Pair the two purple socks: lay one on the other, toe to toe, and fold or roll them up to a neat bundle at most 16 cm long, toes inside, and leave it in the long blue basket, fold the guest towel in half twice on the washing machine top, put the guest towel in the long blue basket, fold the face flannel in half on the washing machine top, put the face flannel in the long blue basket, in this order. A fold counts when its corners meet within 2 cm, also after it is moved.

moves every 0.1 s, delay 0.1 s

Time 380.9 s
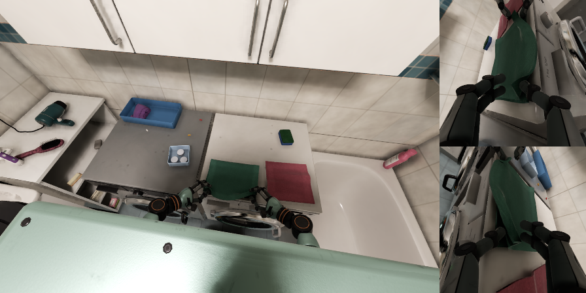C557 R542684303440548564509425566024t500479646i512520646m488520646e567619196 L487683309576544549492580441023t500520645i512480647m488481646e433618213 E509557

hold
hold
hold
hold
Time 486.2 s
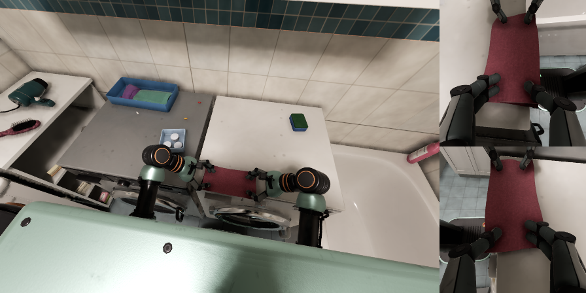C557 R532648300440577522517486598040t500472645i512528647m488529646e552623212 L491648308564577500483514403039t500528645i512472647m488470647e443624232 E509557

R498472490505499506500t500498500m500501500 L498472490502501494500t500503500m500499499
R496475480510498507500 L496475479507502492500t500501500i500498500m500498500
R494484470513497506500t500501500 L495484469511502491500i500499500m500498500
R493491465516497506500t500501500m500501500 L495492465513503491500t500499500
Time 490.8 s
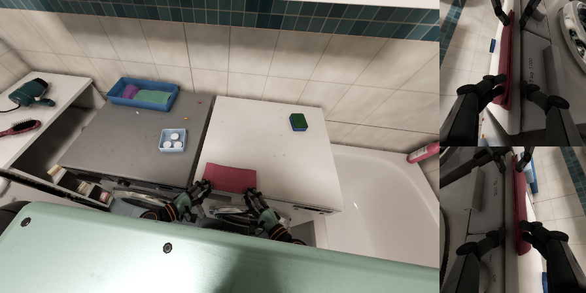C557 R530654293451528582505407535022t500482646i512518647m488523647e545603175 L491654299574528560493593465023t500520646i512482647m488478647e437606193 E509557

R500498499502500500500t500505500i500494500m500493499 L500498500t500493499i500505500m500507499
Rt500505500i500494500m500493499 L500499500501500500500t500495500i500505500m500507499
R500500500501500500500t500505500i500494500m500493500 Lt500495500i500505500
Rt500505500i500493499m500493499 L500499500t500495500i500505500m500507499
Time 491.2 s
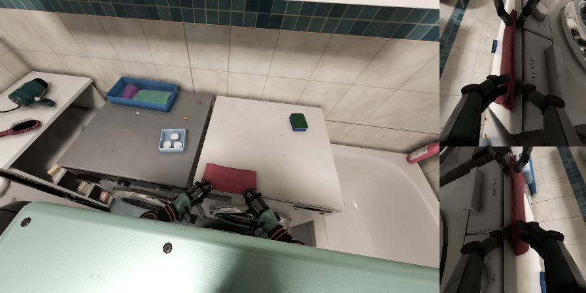C557 R530653292451526583505406533011t500487646i512513647m488518647e545602174 L491653299575526561494594467012t500513646i512487647m488482647e436605192 E509557

Rt500506500i500493499m500492499 Lt500494500i500506500m500507499
Rt500506500i500492499m500496499 Lt500494499i500506499m500507499
Rt500507499i500495499 Lt500493499i500507499m500505499
R500498501t500507497i500493497m500492497 L501498502t500496499i500508499m500503499
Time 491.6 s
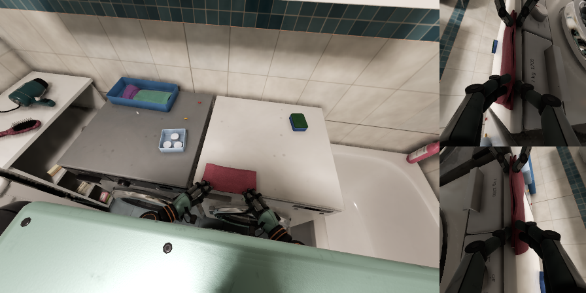C557 R530653292451526583505406533007t500490647i512511648m488518648e545602174 L491653299575526561494594467007t500511647i512490648m488484648e436605192 E509557

R501486504497499501500t500512494i500488495m500487496 L501487505498500500500t500494498i500505498m500506498
R502473509495499502500t500516491i500484493m500483494 L502473509495500500500t500488495i500509496m500511496
R503466516495499502500t500514493i500486494m500486495 L503465516495499500500t500482492i500512494m500513495
R504464522495499502500t500513494i500487495m500489496 L504462524495499501500t500482491i500513494m500512495
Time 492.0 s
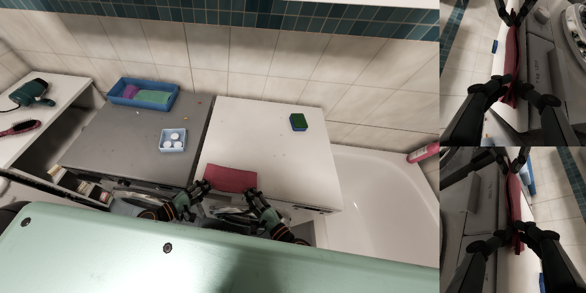C557 R530648293450528582506407536003t500492646i512510648m488514647e545602174 L491648300575529560493593463005t500511647i512492648m488487647e436604192 E509557

R506464529496499501500t500509496i500491496m500492497 L505464530496500501500t500487494i500510496m500508497
R507466534497499501500t500508497i500491497m500493498 L506466534497500501500t500490496i500508497m500505499
R507467537497500501500 L506467536497499500500
R507467537497500501500 L506467537497499500500t500490496
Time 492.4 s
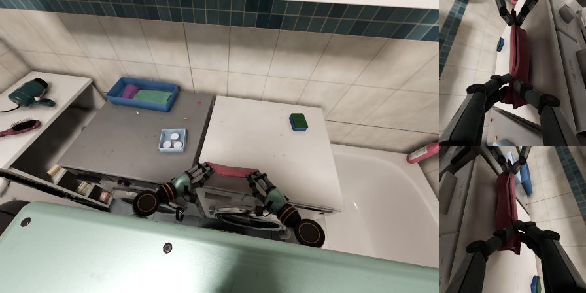C557 R532633304448532579507409542003t500492646i512510648m488514647e544608181 L493633311574533558492590458003t500510647i512491648m488489646e438611199 E509557

R506468536498500501500 L506468537m500505498
R506466538498500501500 L507466538498500501500
R506467537498500500500 L507466537497499501500
R506468536498501500500 L506467536
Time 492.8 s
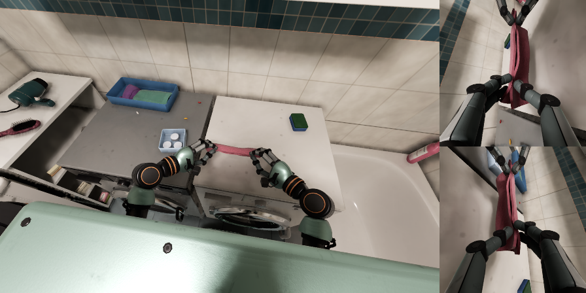C557 R534619320447535578508411545003t500491647i512510648m488514648e547619201 L495619327573536558492589455003t500510647i512491648m488489647e442621218 E509557

R506468536498501500500 L506468535498500501500
R506468534498501501500t500509496 L505469533498500501500
R504480520498500500500 L503480521
R501492506499500500500
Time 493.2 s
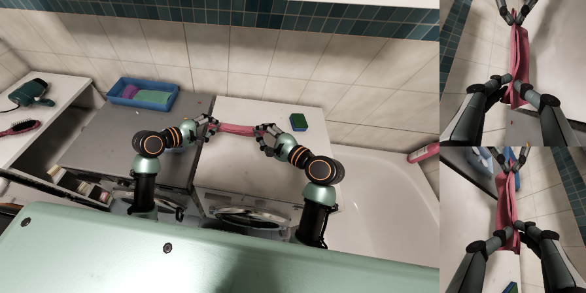C557 R537606336448537577509413548003t500491647i512510648m488514648e551624224 L498606342572539557491587452003t500510647i512491648m488489647e447625242 E509557

L500498497
hold
R500499498
hold
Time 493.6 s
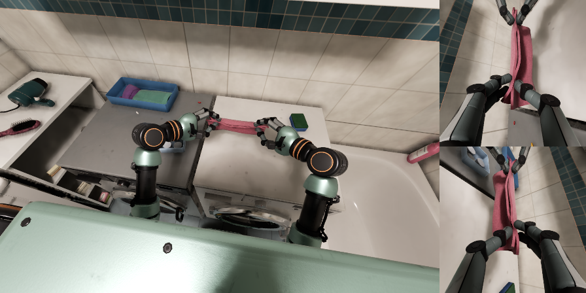C557 R537604337448538577509413549003t500491647i512510648m488514648e551624228 L498604344572539557491587451003t500510647i512491648m488489647e448625245 E509557

hold
L500500500
hold
hold
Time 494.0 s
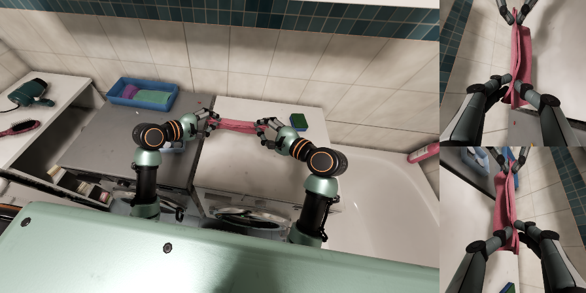C557 R537604337448538576509413549003t500491647i512510648m488514648e551624227 L498604344572539557491587451003t500510647i512491648m488489647e447625245 E509557

hold
hold
L500499499
hold
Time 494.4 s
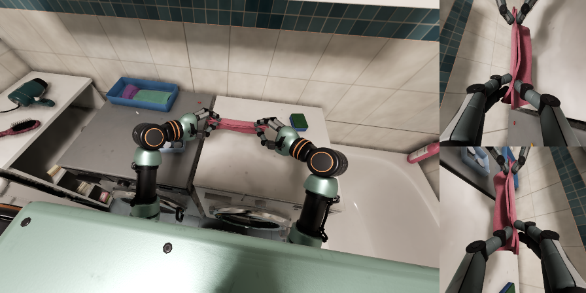C557 R537604337448538577509413549003t500491647i512510648m488514648e551624227 L498604345572539557491587451003t500510647i512491648m488489647e447625245 E509557

B500502500
B500508500
B500516499
B500525499
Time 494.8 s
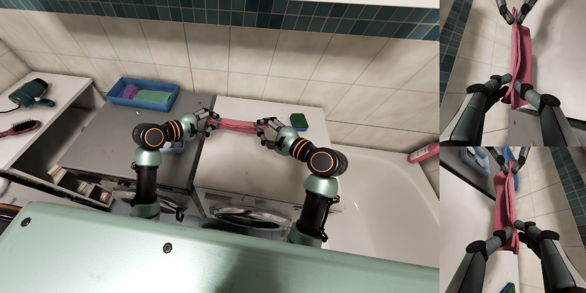C557 R537604337448538577509413549003t500491647i512510648m488514648e550624227 L498604345572539557491587451003t500510647i512491648m488489647e446625245 E509557

B500533499
B500541498
B500547498
B500554498
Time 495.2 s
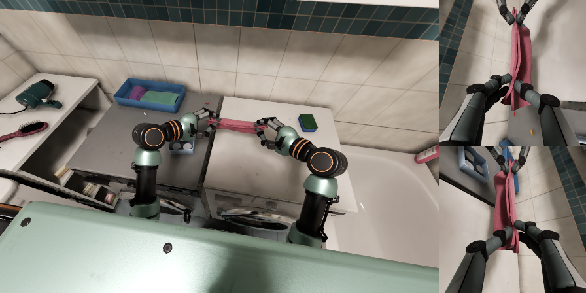C557 R537604337448538576509413549003t500491647i512510648m488514648e550624227 L498604345572539557491587451003t500510647i512491648m488489647e447625245 E509557

B500559497
B501562497
B501568497
B500569497
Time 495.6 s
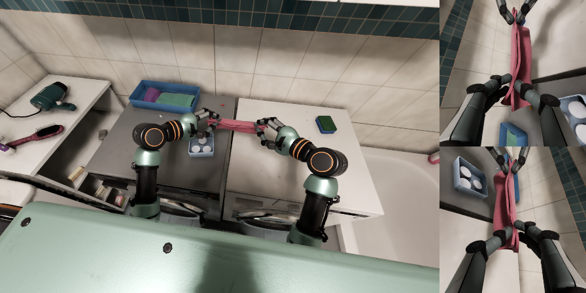C557 R537604337448538577509413549003t500491647i512510648m488514648e551624227 L498604345572539557491587451003t500510647i512491648m488489647e447625245 E509557

B500572497
B500572497
B501571497
B500569497
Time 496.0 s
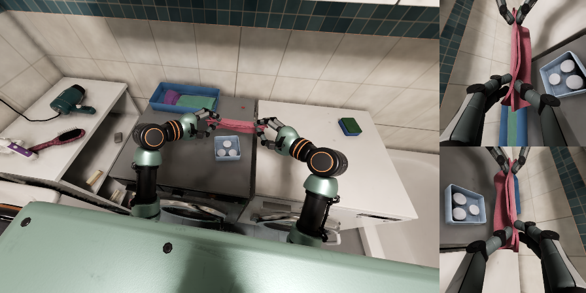C557 R537604337448538577509413549003t500491647i512510648m488514648e551624227 L498604345572539557491587451003t500510647i512491648m488489647e447625245 E509557

B500567497
B500563497
B500558498
B500554498
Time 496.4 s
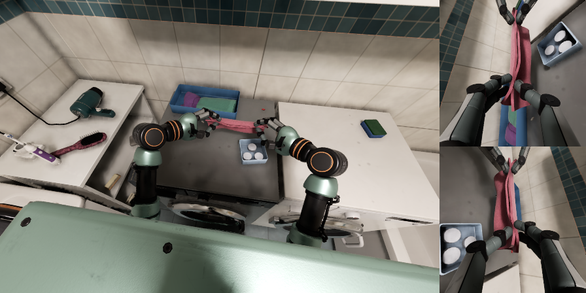C557 R537604337448538577509413549003t500491647i512510648m488514648e552624227 L498604344573539557491587451003t500510647i512491648m488489647e448625245 E509557

B500546498
B501539498
B500532499
B500525499
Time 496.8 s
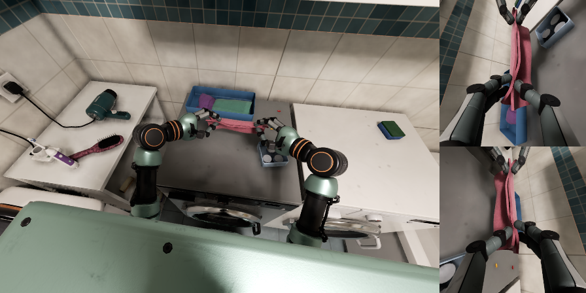C557 R538604337448538577509413549003t500491647i512510648m488514648e553624227 L498604344573539557491587451003t500510647i512491648m488489647e449625245 E509557

B500515499
B500507500
hold
hold
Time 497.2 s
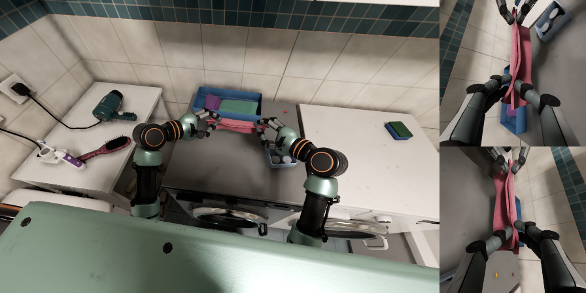C557 R538604337448538577509413549003t500491647i512510648m488514648e553624227 L498604344573539557491587451003t500510647i512491648m488489647e449625245 E509557

hold
hold
hold
R501500521499501500500 L501501521499499501500
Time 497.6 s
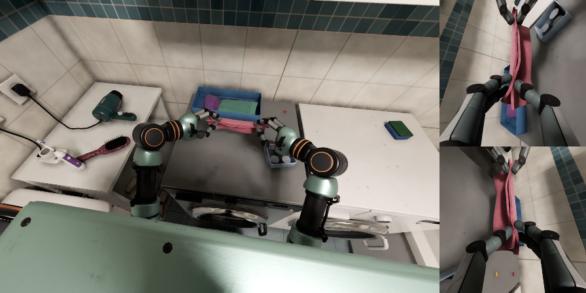C557 R537604337448538577509413549003t500491647i512510648m488514648e551624227 L498604345572539557491587451003t500510647i512491648m488489647e447625245 E509557

R504502543497501499500 L505502542498498502500
R506504554496501499500t500510496m500492497 L506503553497497502500
R506504554496502499500t500511495i500490496m500491497 L505503553496497502500t500488495i500509496m500506498
R505502551497503499500t500512494i500489495m500490496 L505502550497497502500t500487494i500510496m500507497
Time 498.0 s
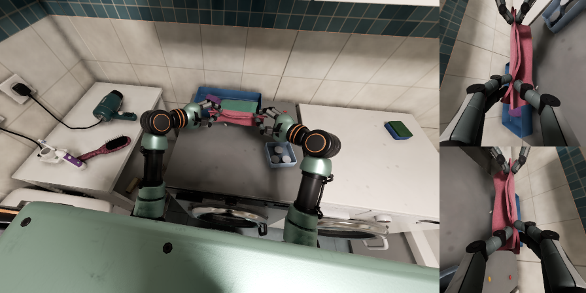C557 R538605352449541576509415552003t500491647i512510648m488514648e554623242 L499605359570542557491585449003t500510647i512491648m488489647e450623259 E509557

R504500550497503499500t500514494i500488495m500489496 L504501549498497502500t500486494i500511496m500508497
R504501550497503498500t500515493i500487494m500488495 L504501550498497502500t500485492i500512495m500509496
R505503550497504498500t500516492i500486494 L504502550497497502500t500483492m500510496
R505504551496504498500 L505504551497496503500i500513495
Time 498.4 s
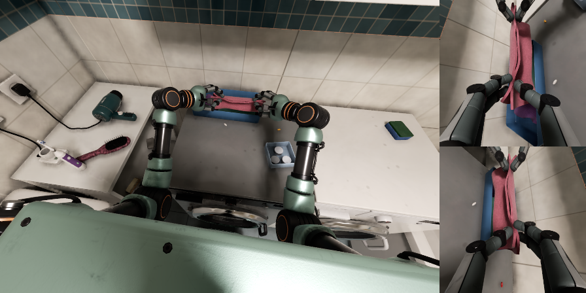C557 R540607375452546575509418556003t500492646i512509648m488513648e556617261 L501607381567546558490583445003t500510647i512491647m488489646e452617277 E509557

R506505551496504498500 L505505551497496503500
R506508548496504497500 L505508547497496503500
R507513542496505497500 L505512542497496503500
R506517539496505497500 L506517540497496504500
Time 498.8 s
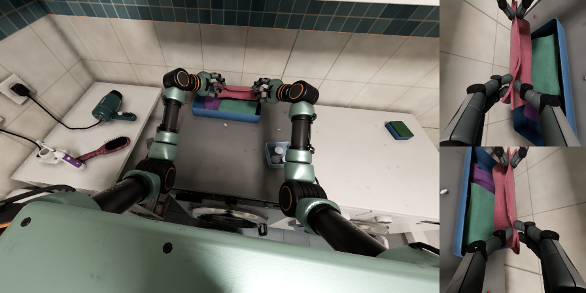C557 R542610396458552574509421560002t500492646i512509647m488513647e559606277 L503610402563552558490579440002t500510647i512492647m488489646e455606294 E509557

R506521534496505497500 L505520535497495505500
R505524526494505497500 L504524526495495505500
R504527514492505497500m500488495 L502527514493495505500
R501525500491504498500 L499525500492496505500i500512495
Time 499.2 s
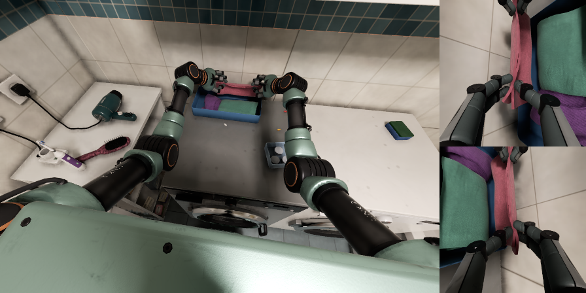C557 R544619411465559573511425566002t500492646i512509647m488513647e561593289 L506619418556559558489575434002t500510647i512492647m488489646e458592305 E509557

R499522489491504498500 L498522489492497505500
R498518483491503499500 L496517483492498504500
R498514480491502499500 L496514481492498503500
R497512481492501499500i500488495 L496512481492498503500
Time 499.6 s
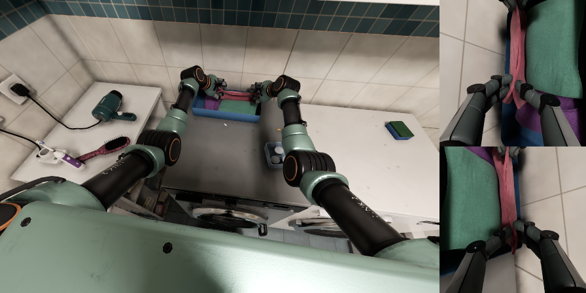C557 R544629409469569566513434574001t500492646i512508647m488512647e559591291 L505629416550569552488565425002t500510647i512492647m488489646e460591306 E509557

R497512481492501500500 L496512481492499503500
R498512480491501500500 L496511481492499503500
R498510482492501500500 L496511482493499503500
R499507487495501500500 L497506488
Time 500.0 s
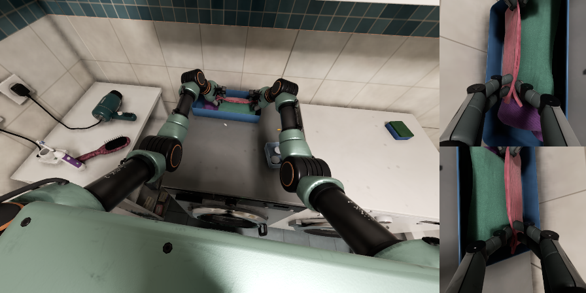C557 R543634402471576557514444582001t500492646i512508647m488512647e558595288 L504635408546577545487556418002t500510647i512493647m488489646e461594304 E509557

L498502494498500501500
hold
hold
hold
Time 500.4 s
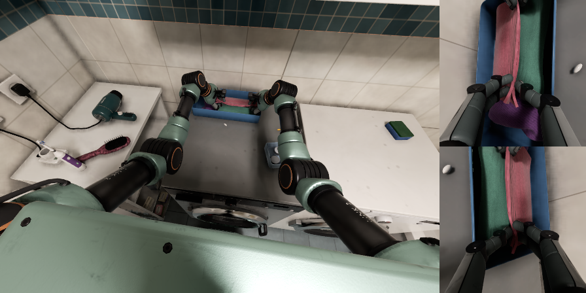C557 R542636399471579554514447584001t500492646i512508647m488512647e557596287 L504636406545579542486552416002t500510647i512493647m488489646e461595303 E509557

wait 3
Rt500515493i500490496m500490496 Lt500484492i500510495m500509496
Rt500505496i500498498m500496498 Lt500493495i500502498m500502498
Rt500492498i500508499m500505499 Lt500506498i500491500m500494500
Rt500486499i500513500m500509500 Lt500512498i500487500m500490500
Rt500486499i500514500m500510500 Lt500513499i500486500m500490500
Ri500510501 Lt500509500i500491500
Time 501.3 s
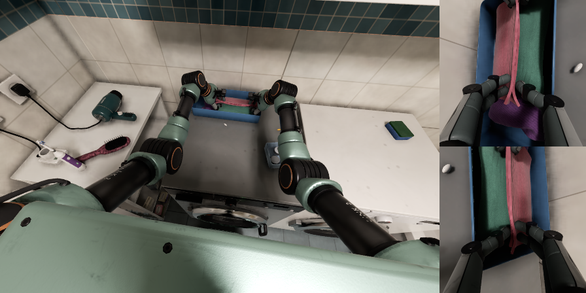C557 R543637399471579554514448584012t500485645i512513646m488515646e557596287 L503637406545579542486552416012t500515645i512486646m488485646e461595303 E509557

Rt500497500i500504500m500503500 Lt500503500i500496500
Lm500499500
Li500501500
Rt500500501
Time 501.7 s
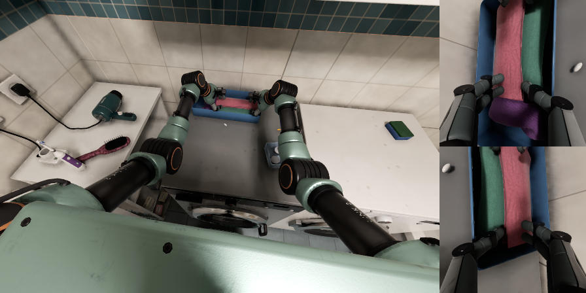C557 R543637399471579554514448584028t500477645i512522646m488522646e557596287 L503637406545579542486552416028t500523645i512478646m488478646e461595303 E509557

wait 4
R500497497 L500497497
R499493493 L499493493
R498489489 L498489489
R497487487 L498487487
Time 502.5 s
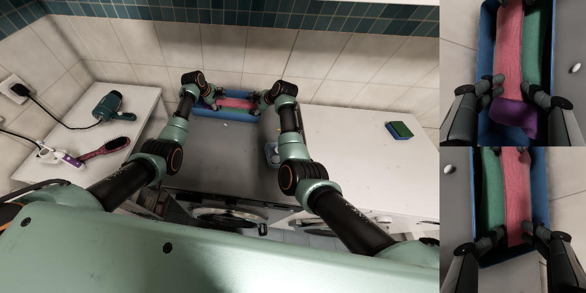C557 R542636398471579554514447584028t500477646i512522646m488522646e557597286 L503636404545579542486552416027t500523645i512479646m488478646e461596302 E509557

R498484487 L498485487
R498481487 L498481488
R500477489498500500500t500494499i500507500m500507500 L497477489499500500500t500508500i500492500m500493500
R506474491495499501500t500487499i500513500m500513500 L495473493496500500500t500513500i500486500m500487500
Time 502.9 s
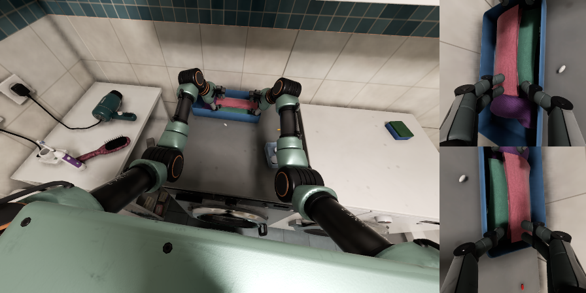C557 R542629393471579555514447584028t500477646i512522646m488522646e555600283 L502629400545579542486552416027t500523645i512479646m488478646e461600298 E509557

R514470496492499502500 L493471499492500501500
R522471501488499503500t500492500 L490471506487501501500i500492500
R523476503488500503500 L491476508487501501500m500497500
R514487501493500502500 L494486505
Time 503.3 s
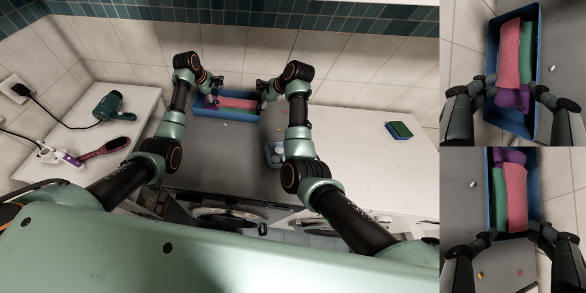C557 R547618392469584545514458589051t500465645i512533646m488533646e560593290 L500618399544584532486542411052t500535645i512466646m488466646e460593305 E509557

L498495499498500500500
hold
hold
L500499499
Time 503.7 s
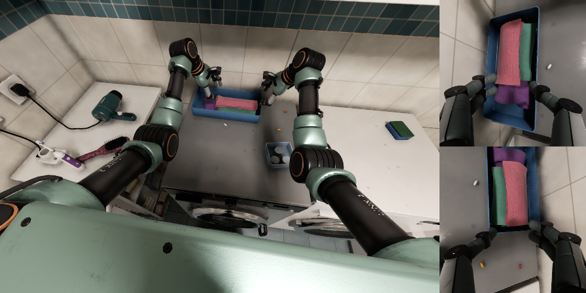C557 R550615392467586539515464592053t500464645i512535646m488535646e563589293 L498615400544586527485536408053t500536645i512466646m488466646e459588309 E509557

hold
hold
R500499498
hold
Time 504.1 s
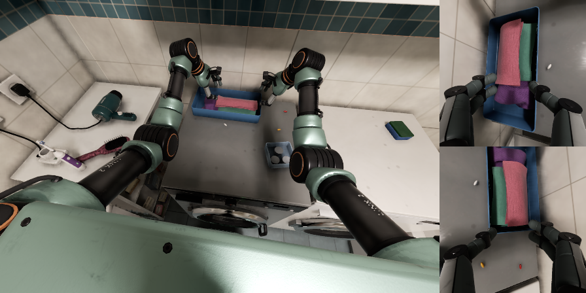C557 R550615392467586539515464592053t500464645i512535646m488535646e563589292 L498615400544586527485536408053t500536645i512466646m488466646e459587309 E509557

hold
hold
R509497481502499500500t500497500i500503500m500503500 L488497484501500499500t500503500i500497500m500497500
R518496464503499501500 L476496469503500498500
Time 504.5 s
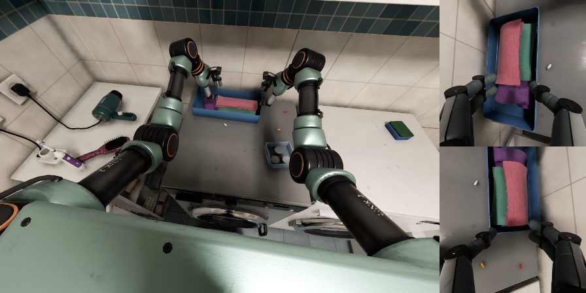C557 R550615391467586539515464592053t500464645i512535646m488535646e563589293 L498615400544586527485537408053t500536645i512466646m488466646e459588309 E509557

R522495453504499501500t500497500i500503500m500503500 L468495460504500498500i500497500
R522493451505499501500 L468494458504501498500
R522495453505498501500 L468495460504501498500
R524497453504498501500 L466496460504500498500
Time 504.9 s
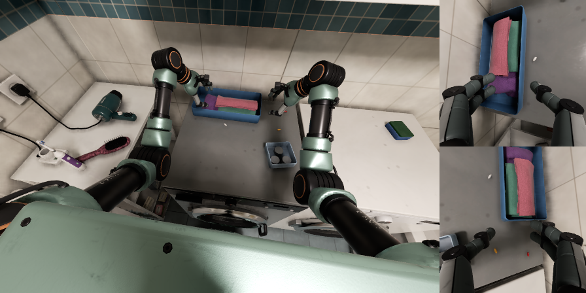C557 R559613375466583544514458590059t500461645i512537646m488537646e569603280 L487613386546583531486542410058t500538645i512463646m488463646e450602298 E509557

R523496454504498501500 L468496461503500498500
R523495454504498501500 L468496461503500498500
R515496468 L479496473
R506498486 L491498488501501499500
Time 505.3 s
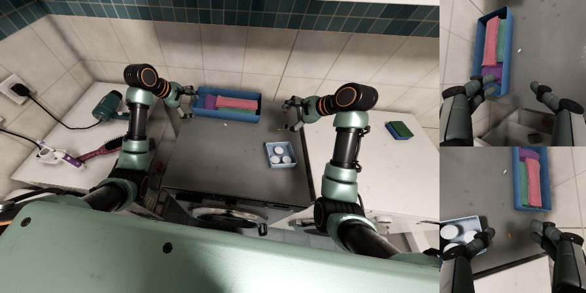C557 R569611356464579549513452587059t500461645i512538646m488538646e584612263 L473612370548580536488547413058t500538645i512462646m488463646e432611285 E509557

L499500499
hold
hold
hold
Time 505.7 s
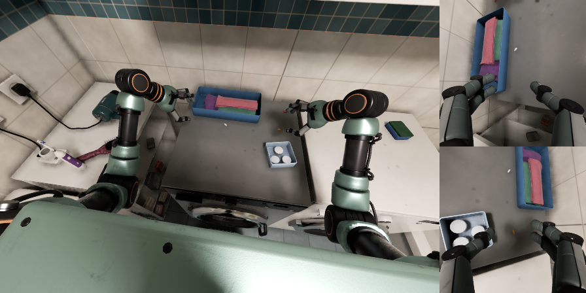C557 R570611353463579549512452587059t500461645i512538646m488538646e588612260 L471611367549579537487548413059t500538645i512462646m488463646e427612283 E509557

L500497497
R499498497 L500497496
R499498498 L500497497
R500498498
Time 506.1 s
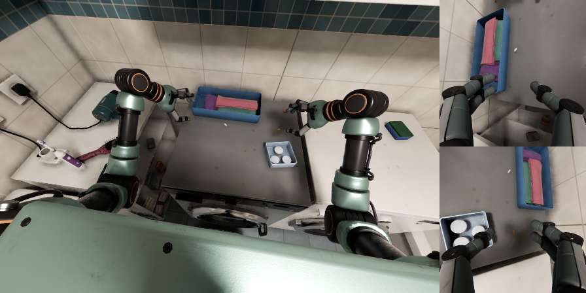C557 R570611352463579549512452587059t500461645i512538646m488538646e588612261 L471611367549579537487548413059t500538645i512462646m488463646e427612283 E509557

hold
hold
hold
hold
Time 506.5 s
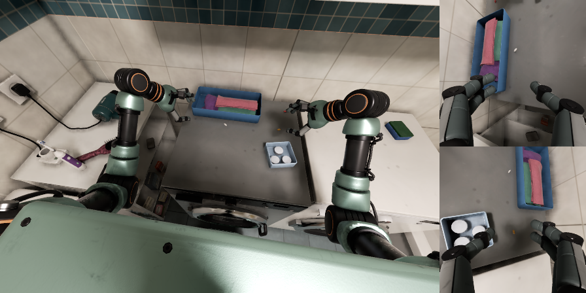C557 R570611352463579549512452587059t500461645i512538646m488538646e588612260 L471611366549579537487548413059t500538645i512462646m488463646e427612283 E509557

hold
hold
hold
hold
